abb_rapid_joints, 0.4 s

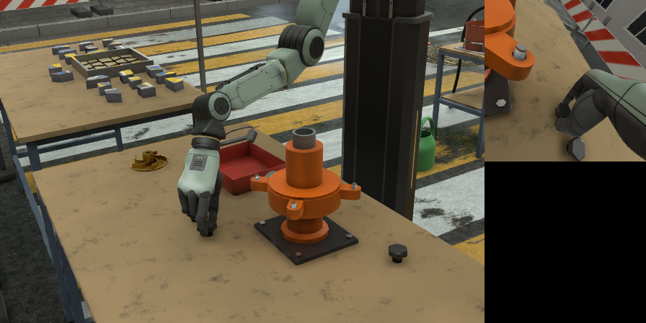R joints 2 30 53 20 -50 -34, 756 54 810, 1 0 -100, 91 41 1, 22, tips 19 28 148, 20 85 150, 8 54 76, -13 51 67. Torso joints 734. Base. Camera 1483 853 1440, -66 -62 -41, -67 74 -5
MoveAbsJ [1.5,30.3,52.8,20.2,-50.5,-34.4], vmax, fine, tool0;
g_MoveTo 22.4;
Set_thumb [19.3,28.1,148.4];
Set_index [19.6,85.3,149.9];
Set_middle [8.2,54.1,75.8];
Set_ring [-13.4,51.4,67.0];
Set_torso [733.9];
Set_base [0.0,0.0,0.0];

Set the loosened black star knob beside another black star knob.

MoveAbsJ [1.5,29.9,54.8,19.8,-52.0,-33.7], vmax, fine, tool0;
g_MoveTo 32.1;
Set_thumb [19.3,21.8,148.4];
Set_index [19.6,91.1,149.9];
Set_middle [8.2,52.6,83.4];
Set_ring [-13.4,48.9,74.1];
